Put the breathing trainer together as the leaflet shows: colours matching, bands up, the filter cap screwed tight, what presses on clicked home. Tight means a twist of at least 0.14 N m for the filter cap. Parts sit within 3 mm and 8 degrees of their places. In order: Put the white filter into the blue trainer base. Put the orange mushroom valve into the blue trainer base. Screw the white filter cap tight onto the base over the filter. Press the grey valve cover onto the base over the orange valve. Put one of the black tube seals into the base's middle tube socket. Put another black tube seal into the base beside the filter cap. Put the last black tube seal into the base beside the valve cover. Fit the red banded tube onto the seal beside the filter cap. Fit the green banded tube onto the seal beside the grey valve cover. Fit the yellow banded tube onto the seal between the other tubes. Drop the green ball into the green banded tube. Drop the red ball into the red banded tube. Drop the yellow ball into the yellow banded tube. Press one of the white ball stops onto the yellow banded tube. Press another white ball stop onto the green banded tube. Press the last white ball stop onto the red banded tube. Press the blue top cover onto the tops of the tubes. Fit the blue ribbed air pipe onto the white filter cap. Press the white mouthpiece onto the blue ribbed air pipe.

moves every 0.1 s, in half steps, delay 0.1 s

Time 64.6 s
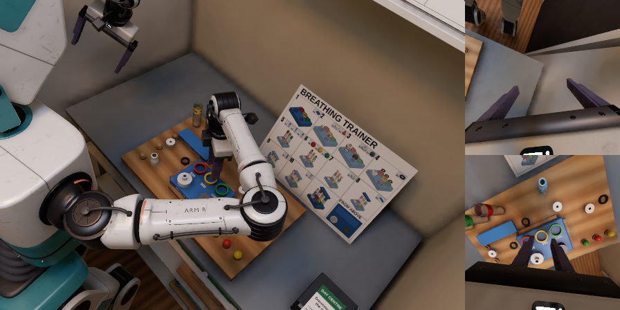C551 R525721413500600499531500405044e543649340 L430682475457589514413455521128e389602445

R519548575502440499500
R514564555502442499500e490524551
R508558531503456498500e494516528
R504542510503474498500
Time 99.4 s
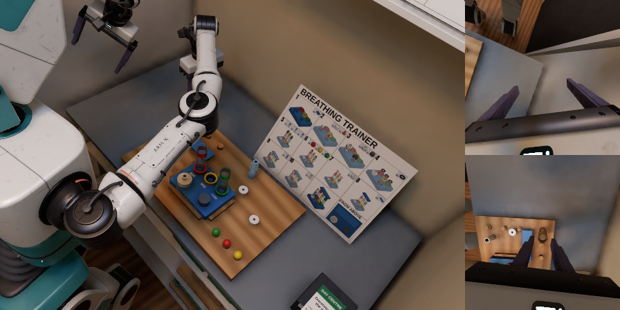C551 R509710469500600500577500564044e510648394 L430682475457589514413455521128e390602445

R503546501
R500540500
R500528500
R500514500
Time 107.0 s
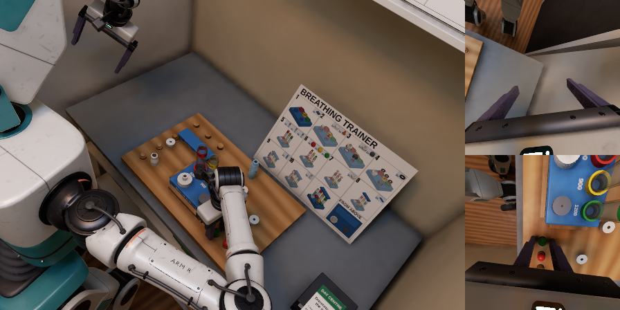C551 R530738368500600500577500564039e535659294 L430682475457589514413455521128e390602445

R500500500500500500479
hold
hold
hold
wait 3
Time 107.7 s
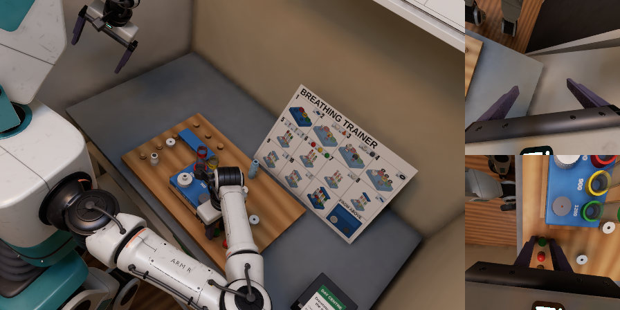C551 R530738367500600500577500564023e535659294 L430682475457589514413455521128e390602445

hold
R501498502
R501486502500500500495
R500466500
R499438498
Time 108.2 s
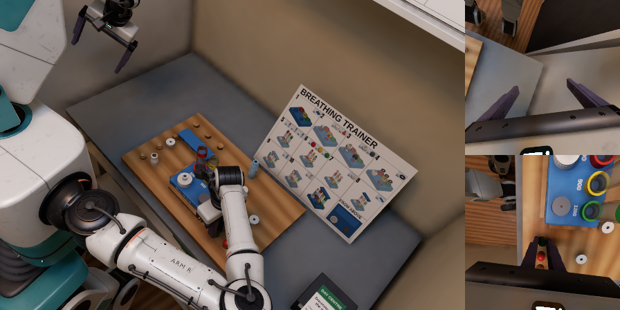C551 R530735368500600500577500564021e535658293 L430682475457589514413455521128e390602445

R499416498
R501402502
R502400511
R503408534e521476544
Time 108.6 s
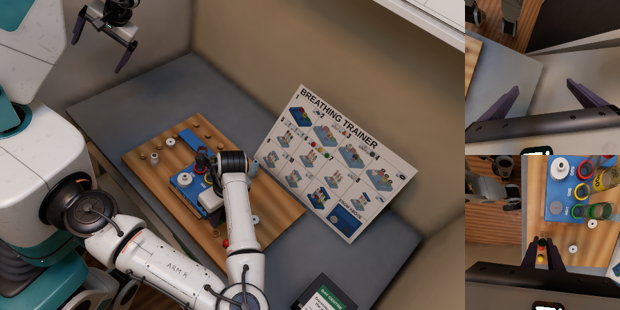C551 R530714368501600501577499564021e535657294 L430682475457589514413455521128e390602445

R503422557e529464567
R506442579
R507460593
R507472597
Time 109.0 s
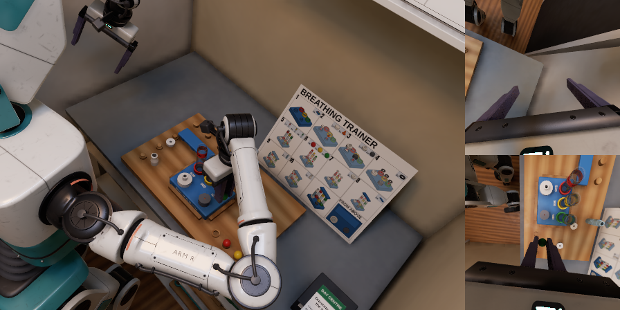C551 R531702382500600500577500564021e542648312 L430682475457589514413455521128e390602445

R509482592
R506498565
R504512536
R501512513
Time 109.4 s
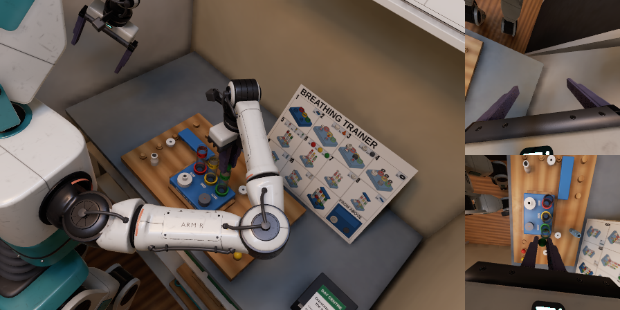C551 R532699398500600499577500564021e543645326 L430682475457589514413455521128e390602445

hold
hold
hold
R501510502
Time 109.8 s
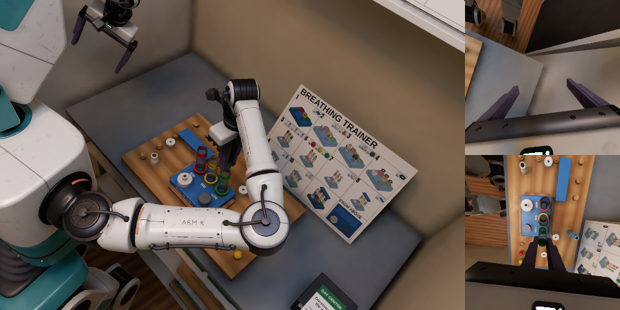C551 R532700399500600500577500564021e544646326 L430682475457589514413455521128e390602445

R499518503
R498520501
R500516500
R500510500
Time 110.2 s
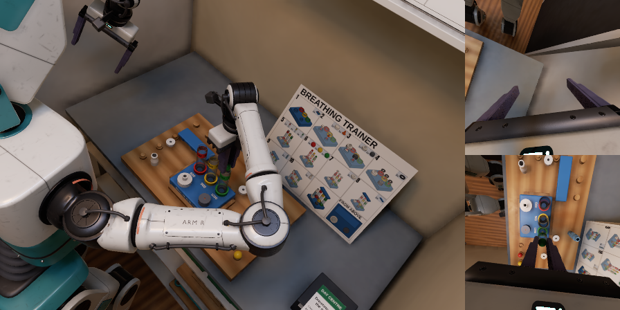C551 R532704400500600500577500564021e544647326 L430682475457589514413455521128e390602445

hold
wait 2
R502500499500500500511
hold
R500500500
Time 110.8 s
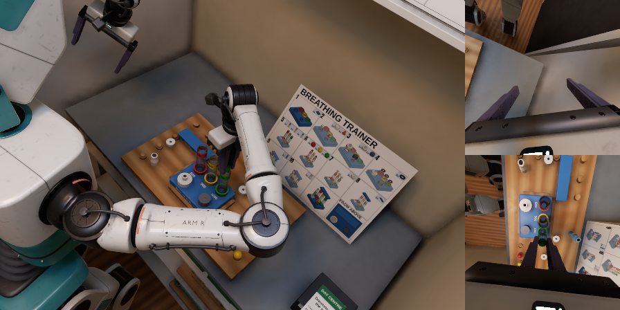C551 R532705400500600500577500564021e544647326 L430682475457589514413455521128e390602445

hold
hold
hold
R499492498e498488497
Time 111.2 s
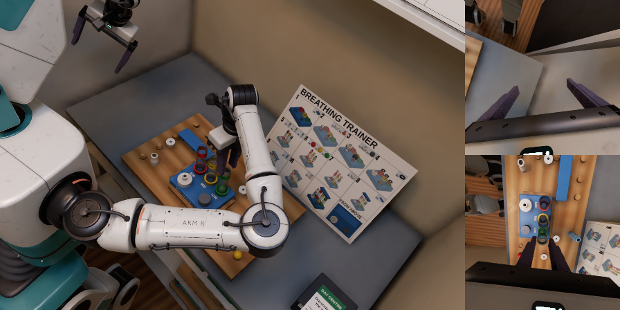C551 R532705400500600500577500564032e544647326 L430682475457589514413455521128e390602445

R501478497e498486497
R502476477500500500504
R507488444
R511506420
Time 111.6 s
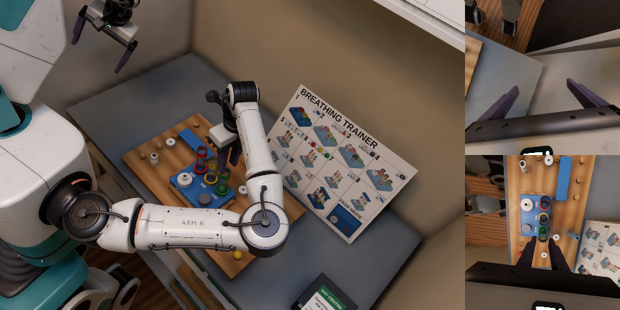C551 R533701394500600500577500564032e543646320 L430682475457589514413455521128e390602445

R511524410
R510536408
R510540408
R511546413
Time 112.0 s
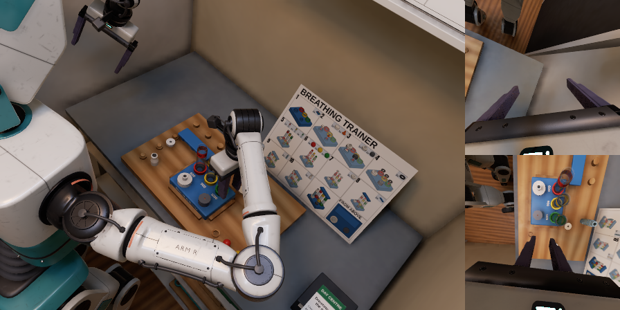C551 R535708374500600501577499564036e538654299 L430682475457589514413455521128e390602446

R511556420
R507568436
R505578459
R502572480
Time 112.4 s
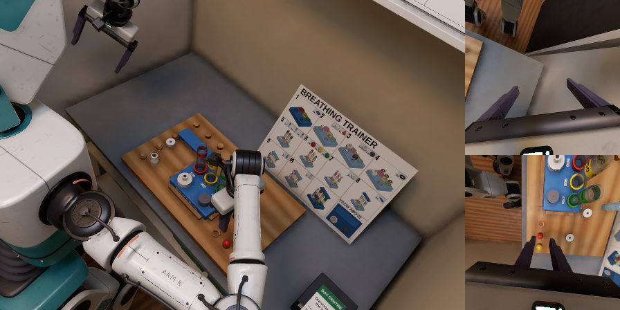C551 R537722360500600500577500564036e530659285 L430682475457589514413455521128e390602446

R500554493
R500530500
R501510502
hold
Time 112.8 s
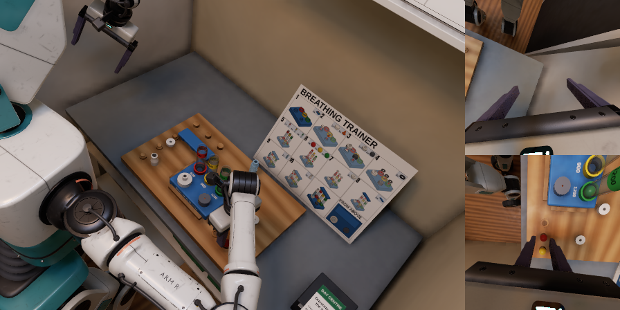C551 R537730359500600500577500564036e530659284 L430682475457589514413455521128e390602445

hold
R503516501
R504532502
R504540502
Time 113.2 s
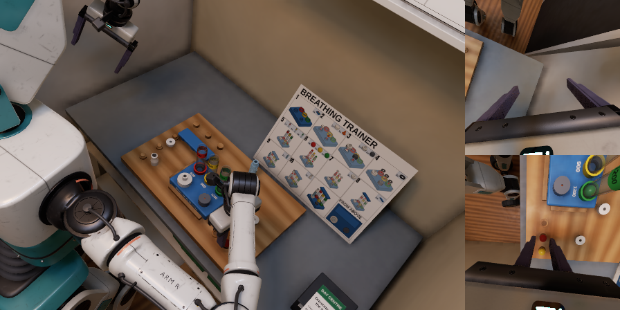C551 R537732359500600500577500564036e530659285 L430682475457589514413455521128e390602445

R503536501
R500522500
hold
hold
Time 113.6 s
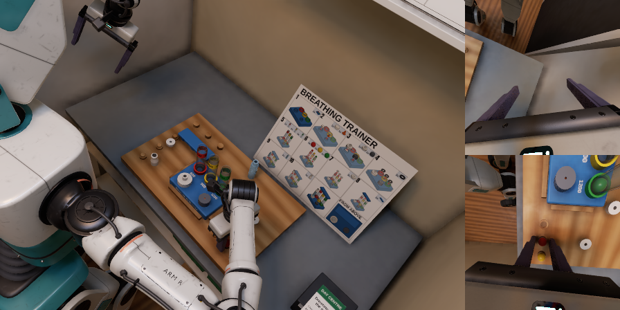C551 R538739359500600500577500564036e530659285 L430682475457589514413455521128e390602445

R498498501501500502481
hold
hold
hold
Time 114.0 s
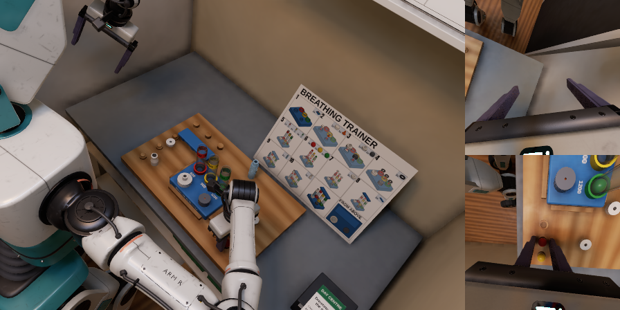C551 R537738359499600500577500564036e530659285 L430682475457589514413455521128e390602445

hold
hold
R500498500
R500486500500500500495
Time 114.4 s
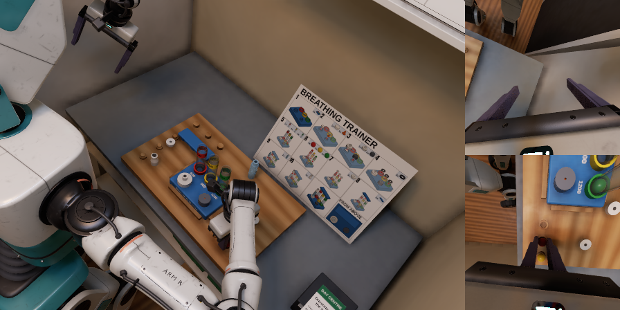C551 R537738359499600500577500564021e530659285 L430682475457589514413455521128e390602445

R498468501
R494444509
R485426521
R469426541
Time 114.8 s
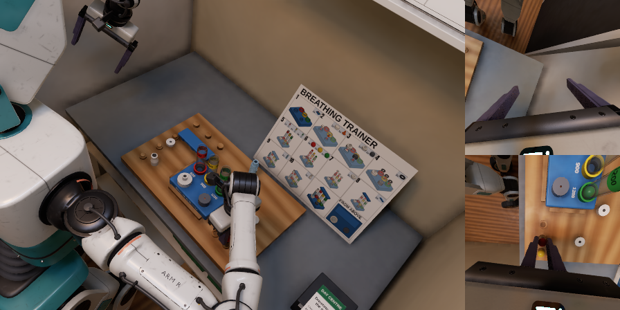C551 R536727362500600501577500564021e531658286 L430682475457589514413455521128e390602445

R457436558
R450448570
R446458575500500500500e539468587 Le502500499
R444462576
